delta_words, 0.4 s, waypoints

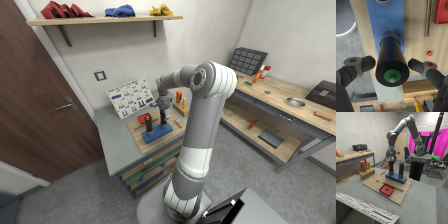R -36 610 629, -3 100 4, -41 -5 91, 57, tips 0 -42 165, 30 117 163, 0 39 167, -30 118 163. Camera 1658, 0 68 74, 100 0 0

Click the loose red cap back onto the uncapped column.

R right 3 up 53 away 6 close 2t500500499i500507494m500500500r500507495
